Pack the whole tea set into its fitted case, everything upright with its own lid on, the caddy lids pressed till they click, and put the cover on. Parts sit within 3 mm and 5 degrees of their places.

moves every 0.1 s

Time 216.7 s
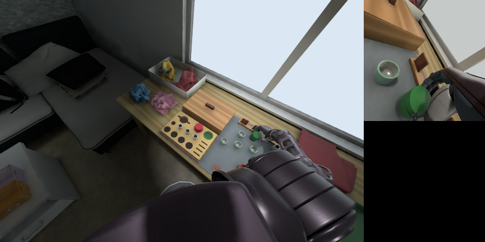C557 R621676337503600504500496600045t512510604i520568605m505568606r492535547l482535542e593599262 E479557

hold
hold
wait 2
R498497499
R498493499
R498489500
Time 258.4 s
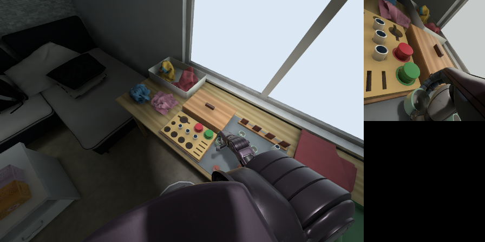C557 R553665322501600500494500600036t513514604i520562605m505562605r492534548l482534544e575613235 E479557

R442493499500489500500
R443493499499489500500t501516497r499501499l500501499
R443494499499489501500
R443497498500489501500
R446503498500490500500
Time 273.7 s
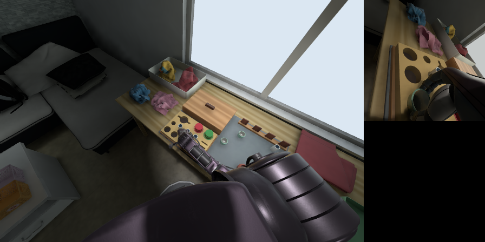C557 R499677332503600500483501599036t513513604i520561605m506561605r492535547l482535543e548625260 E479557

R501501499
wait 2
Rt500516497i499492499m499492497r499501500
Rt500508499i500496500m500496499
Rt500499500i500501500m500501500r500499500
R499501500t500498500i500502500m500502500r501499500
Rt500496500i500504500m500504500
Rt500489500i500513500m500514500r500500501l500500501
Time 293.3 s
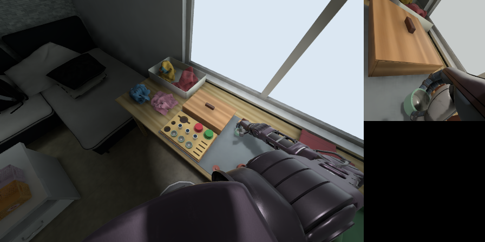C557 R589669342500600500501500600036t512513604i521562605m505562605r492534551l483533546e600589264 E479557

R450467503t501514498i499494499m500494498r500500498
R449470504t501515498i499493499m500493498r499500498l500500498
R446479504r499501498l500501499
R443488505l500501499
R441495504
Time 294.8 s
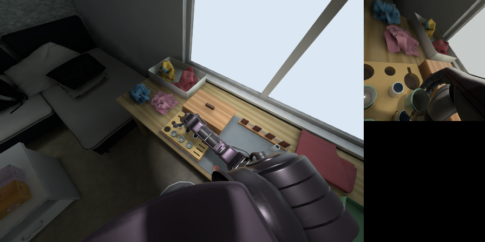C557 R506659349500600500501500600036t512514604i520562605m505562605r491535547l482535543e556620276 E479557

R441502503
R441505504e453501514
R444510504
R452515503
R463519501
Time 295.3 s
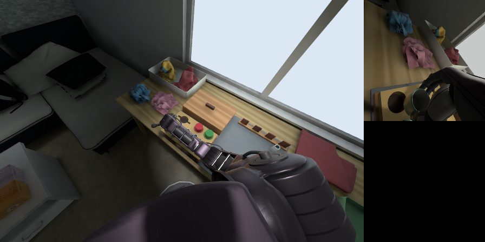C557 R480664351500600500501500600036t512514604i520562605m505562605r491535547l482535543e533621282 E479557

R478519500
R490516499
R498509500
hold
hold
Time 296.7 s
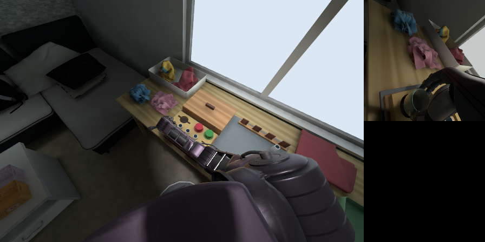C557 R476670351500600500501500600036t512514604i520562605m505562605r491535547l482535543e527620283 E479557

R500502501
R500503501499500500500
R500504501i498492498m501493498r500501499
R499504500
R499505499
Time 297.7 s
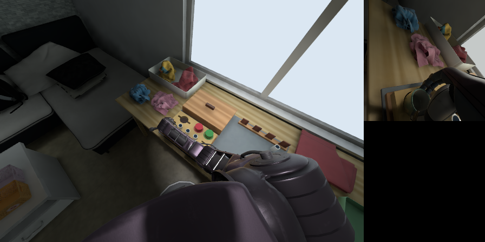C557 R476675351499600499501501600036t512514604i520562605m506562605r492536547l482535543e526620283 E479557

R499505499
R500505499
R499505500
R499505500
hold
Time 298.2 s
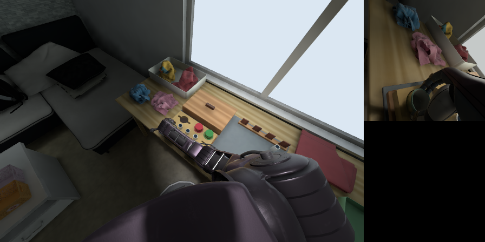C557 R476677352499600499501501600036t512514604i520562605m506562605r492536547l482535543e526620283 E479557

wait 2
Rt500508499i500497500m500497500
Rt500499500i500499500m500499500
Rt500498500i500502500m500502500
Rt500496500i500504500m500504500
Rt500492500i500509500m500510500r500500501l500500501
Rt500493500i500509500m500509500r500498505l501497503
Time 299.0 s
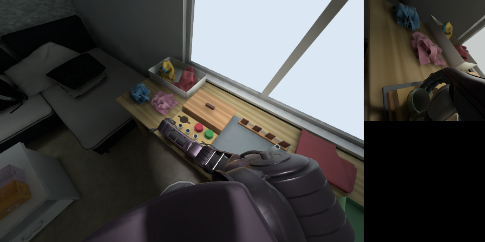C557 R476677351500600499501501600045t512509605i520567605m506566605r492536547l482535543e526620283 E479557

Rt500496500i500506500r500499504l500499504
Rr500498506l500499505
Rt501501500l500500504
Rr500499504l501499503
Rr500500502
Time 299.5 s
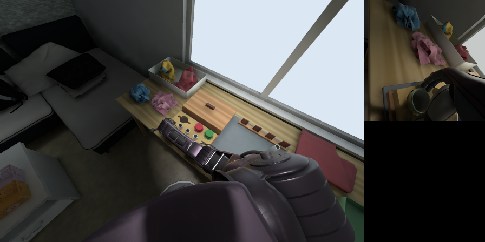C557 R476677351499600499501501600054t513506604i520572605m506573605r492533554l482533549e526620283 E479557

hold
R500495499r500500501l500500501
R500489499501500499500
R507485498
R518482496501501499500
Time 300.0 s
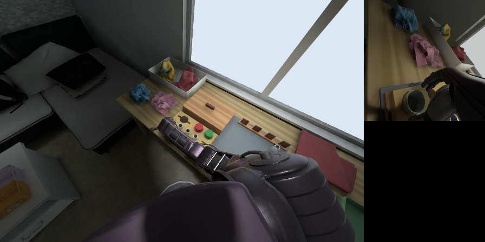C557 R478673351500600500501500600054t513506604i520572605m506573605r492534556l482533550e527620283 E479557

R532482493501503500500
R545484490500504500500e542506488
R555488488500505500500e548504486
R559494488500505500500
R559497488500505500500
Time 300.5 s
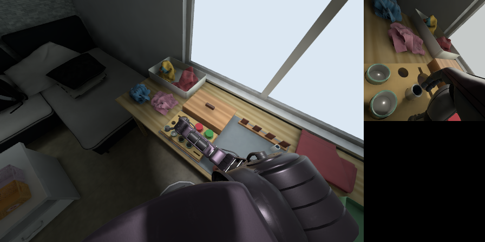C557 R502667346500600500508500600054t513506604i520572605m506573605r492534556l482533550e547622276 E479557

R558498488500505499500
R558498488500506499500
R558499488500506500500
R559499488500505500500e545484481
R559499488500505500500e544480482
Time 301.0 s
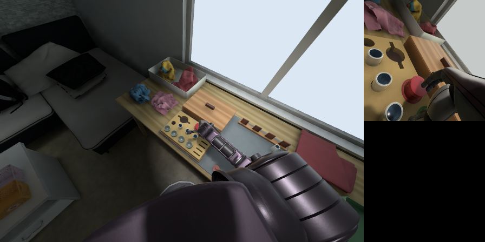C557 R532666340500600500517500599054t513506604i520572605m506573605r492534556l482533550e569618265 E479557

R559499488499505499500
R559499488499506499500
R559499488500506499500
R558499488500505500500
R559499488500505500500
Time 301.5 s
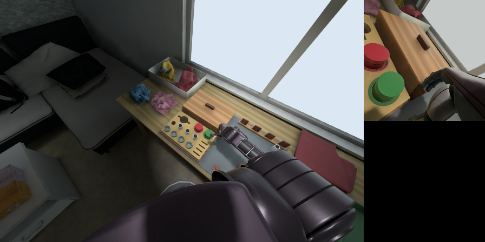C557 R561666334500600500526500597054t513506604i520572605m506573605r492534556l482533550e587606256 E479557

R559499489500505500500
R558500489500506499500e525472487
R559500488500506499500
R558500488500505499500
R558500488500505500500
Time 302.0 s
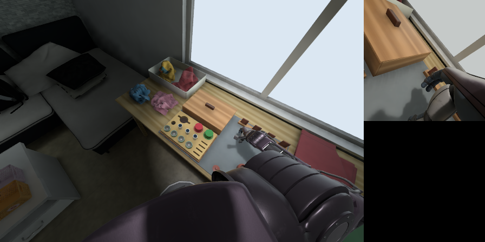C557 R591666328500600500535500594054t513506604i520572605m506573605r492534556l482533550e599593248 E479557

R559500488500505500500
R559500489500506499500
R558501489500506499500
R559501489500506499500
R558501489500505499500
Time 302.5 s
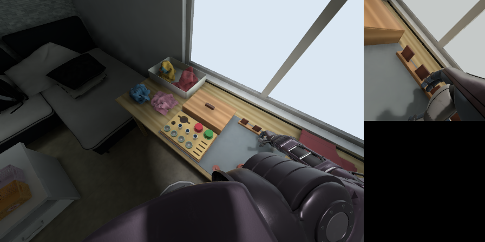C557 R620666322500600500543500590054t513506604i520572605m506573605r492534556l482533550e605582248 E479557

R559502488500505500500
R553504489500505500500
R545506491500505499500
R537507493500504499500
R524509496
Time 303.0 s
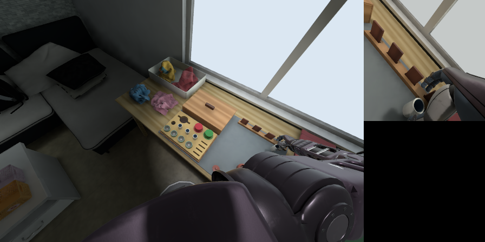C557 R644670317499600500550500587054t513506604i520572605m506573605r492534556l482533550e607575261 E479557

R513509498
R503507499
hold
hold
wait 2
R498499499
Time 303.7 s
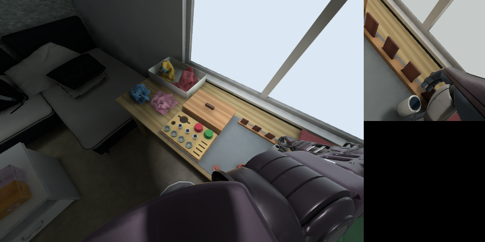C557 R646672317500600500550500587054t513506604i520572605m506573605r492534556l482533550e606577267 E479557

Rt500505500i500495500m500495500
R497500499500500499500i500497500m500498500r500500499l500500499
R496503498i500496500m500496500r500501500l501500500
R496505497t500505500i500497500
R497505499t500510499i500494500m500494499r500500498l500500498
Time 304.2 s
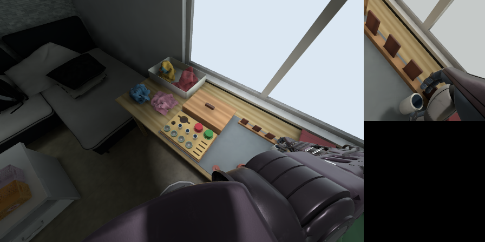C557 R646674316500600500550500587044t513512605i520567605m506568605r492534555l483533550e605578266 E479557

R497505499t500503500i500498500m500498500r500499500l499500500
R497505500t500497500i500501500m500500501
R498505499m500502501r500500501l500500501
R499505499
R498505500
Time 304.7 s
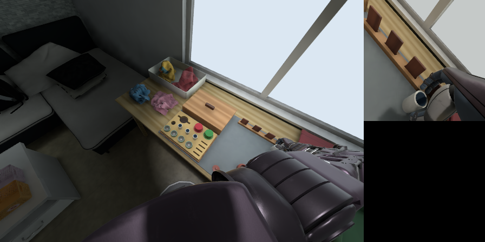C557 R646677316500600500550500587044t513511604i520567605m506568606r492534555l482533550e604581268 E479557

R497504500
hold
hold
R498499500
hold
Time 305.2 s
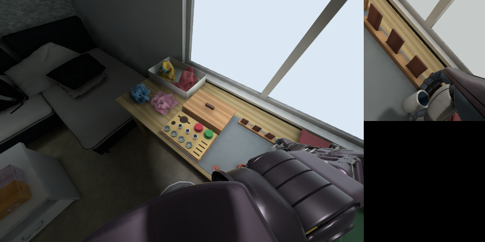C557 R646678317501600500550500587044t513511604i520567605m506568605r492534555l482533550e603583269 E479557

hold
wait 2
R498498499
R497497499
hold
hold
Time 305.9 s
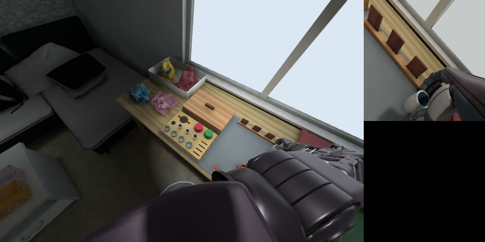C557 R645678316501600500550500587044t513511604i520567605m506568605r492534555l482533550e603582268 E479557

hold
Rt500506500i500495500m500495500
hold
Ri500495500m500495500
Rt500504500i500495500m500494500
Rt500504500i500495500m500494500
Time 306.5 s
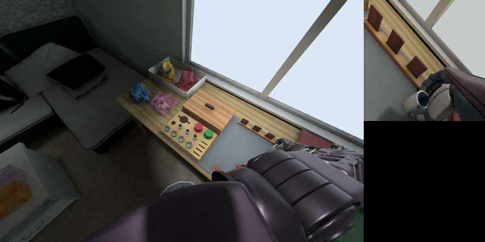C557 R645678316501600500550500587031t513517604i520561605m506561606r492534555l482533550e603582268 E479557

Ri500495500m500494500
Rt500504500i500495500m500494500
Rt500504500i500495500m500494500
Rt499500500i500497500m500500499
Rt500506498m500497498
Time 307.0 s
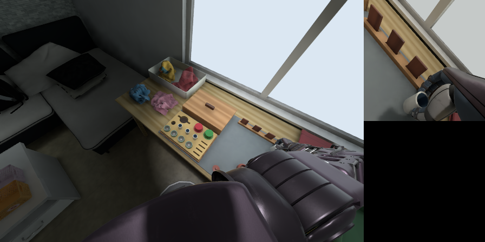C557 R645678316501600500550500587026t513518605i520556606m506556606r492534555l482533550e603582268 E479557

Rt501513497i499496499m499495498r500500498l501500498
Rt502517496i499494498m499492497
R497497500r500500497
R496492500499500500500i499492498m500491497l501500498
R493488500t501515496r500500498
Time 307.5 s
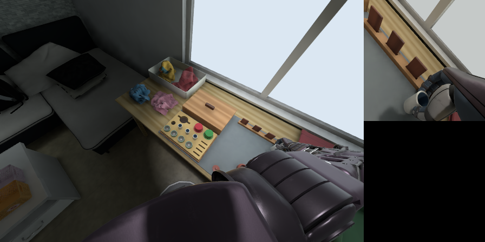C557 R645676316500600499550500587023t513521604i520556605m505555605r492534552l483533547e604581267 E479557

R484487502r500500498l500500498
R475487505500499501500
R469487508r500500498l500500498
R458486512501498500500e499507471
R450486515r500500498l500501498e496512475
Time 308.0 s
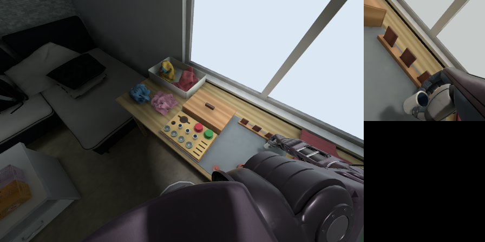C557 R630671320500600499548501587023t513520604i520556606m505555605r492533550l482533545e605580254 E479557

R445486517501498500500e493514481
R444487517e492517488
R444487517500498500500m500492497r500501499l500501499e491517494
R444488516e491516500
R443488516500498500500
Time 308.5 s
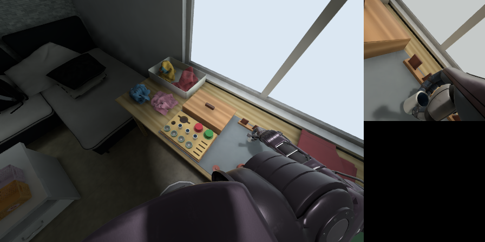C557 R604664328501600499546500589023t513520604i520556606m505555605r492534548l482534543e601588248 E479557

R443489516
R443489516500498501500t500515496r499501499
R443488516500498501500
R444488516500498500500
R444489516500498500500e483520523
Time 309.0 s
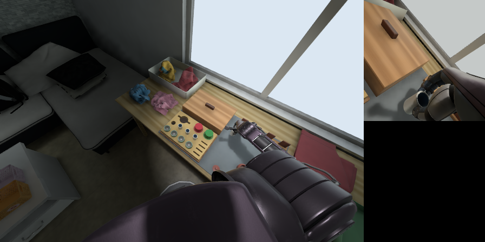C557 R576659337501600500544500590022t513520604i520555606m505555605r491535547l482535543e595598254 E479557

R444491516e479520525
R444493516500498500500
R443496516
R444499516500498501500
R443501516500498501500
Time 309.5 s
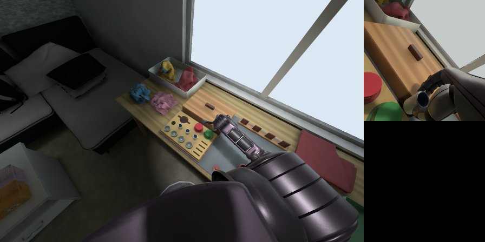C557 R549657345500600499541500591022t512520604i520555606m505555605r491535547l482535543e581610267 E479557

R446500516501497501500e454525518
R457499512e434535497
R469500507500499500500e431532487
R476502503e446519491
R477501505e463508501
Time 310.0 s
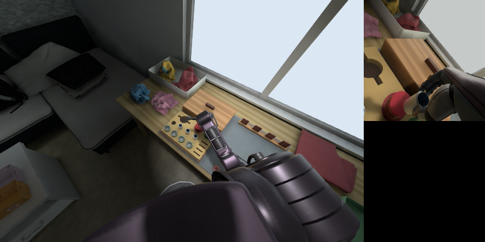C557 R531657350500600499539500592022t512520604i520555606m505555605r491535547l482535543e554623268 E479557

R470501509500499500500e466504507
R458501512e461502513
R446501514500498500500t502515496i498492497r500501499
R442501515
R442501516501498500500
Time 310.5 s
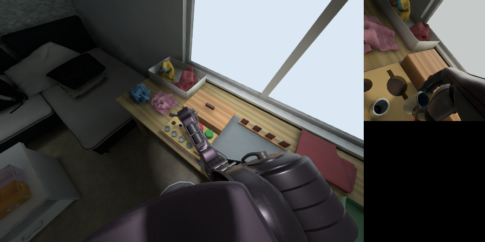C557 R508658357500600499537501593023t513520604i520555605m505555605r491536547l482535543e534623275 E479557

R444502516
R448507514500498500500
R454515512e474486522
R467520508e488488521
R483519504e497492515
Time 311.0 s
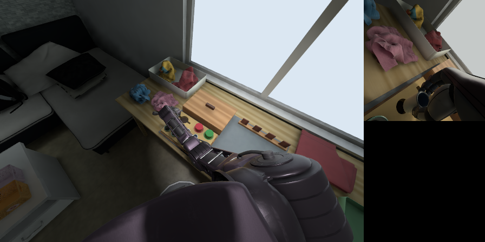C557 R487664363501600499535501594023t513520604i519555605m505555605r491536547l482535543e520617286 E479557

R494513501
hold
hold
hold
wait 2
R501500500
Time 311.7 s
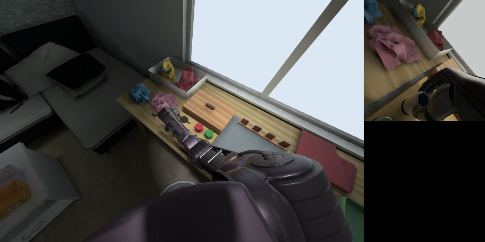C557 R486667363500600499535501594023t513520604i519555605m505555605r491536547l482535543e519616287 E479557

hold
hold
hold
R500500499500500499500
R500502500500500498500
R500504501
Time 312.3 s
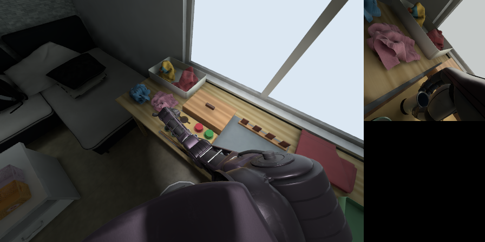C557 R486667364501600499535500594023t513520604i519555605m505555605r491536547l482535543e519616288 E479557

R499505500
R500505499
R500505499t500515496m500493498
R500505499
R499505499
